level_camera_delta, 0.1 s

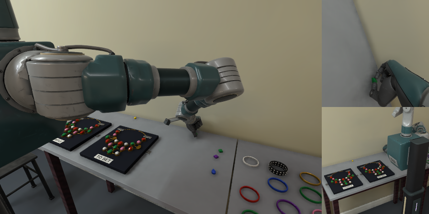R 178 488 759, 42 91 -5, 12 0 99, 4, tips 18 33 107, 18 59 108, 6 44 68, -10 40 60, -21 40 54. Base. Camera 491, -1 39 92, 100 3 0

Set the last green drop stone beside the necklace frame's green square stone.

R495483497500503500497t500506497i501494497m500500497r500500497l500500498 B500500500
